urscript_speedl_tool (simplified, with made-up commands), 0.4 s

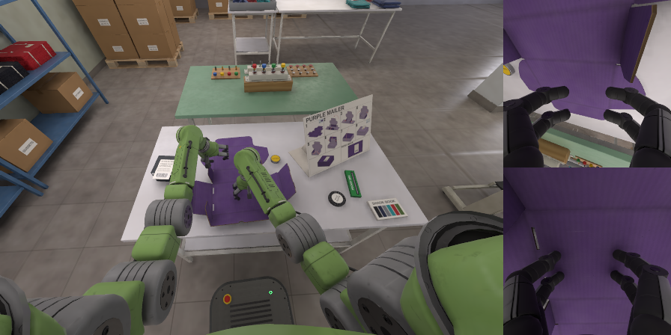R -17 749 413, 0 100 1, -99 0 -13, 77, tips 19 -46 147, 18 46 146, -18 46 146, -18 -46 147. L -162 686 583, 26 89 37, -96 28 -1, 47, tips 19 32 131, 18 -32 131, -18 -32 130, -18 32 131. Base. Head -7 53. Camera 767, 0 80 60, 100 0 0

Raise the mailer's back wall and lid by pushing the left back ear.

right: speedl(in_tool([0.000, 0.000, 0.000, 0.00, 0.00, 0.00]), a=5)
right: rq_move(80)
right: set_thumb([0.000, 0.000, 0.000])
right: set_index([0.000, 0.000, 0.000])
right: set_middle([0.000, 0.000, 0.000])
right: set_ring([0.000, 0.000, 0.000])
left: speedl(in_tool([0.043, -0.005, -0.014, 0.00, 0.00, -0.01]), a=5)
left: rq_move(158)
left: set_thumb([0.000, 0.000, 0.000])
left: set_index([0.000, 0.000, 0.000])
left: set_middle([0.000, 0.000, 0.000])
left: set_ring([0.000, 0.000, 0.000])
set_base([0.000, 0.000, 0.000])
set_head([0.00, 0.00])
